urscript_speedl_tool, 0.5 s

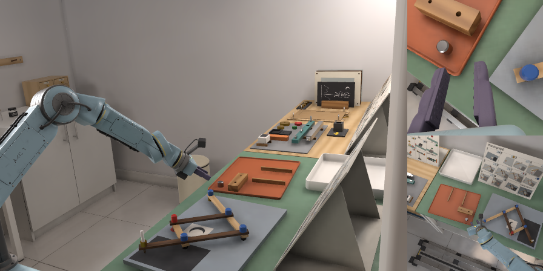R -26 487 1176, 75 63 19, 23 1 -97, 29. Base. Camera 559, -2 28 96, 100 7 0

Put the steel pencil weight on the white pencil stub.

speedl(in_tool([0.008, -0.068, 0.059, -0.18, -0.01, 0.14]), a=5)
rq_move(151)
set_base([0.000, 0.000, 0.000])
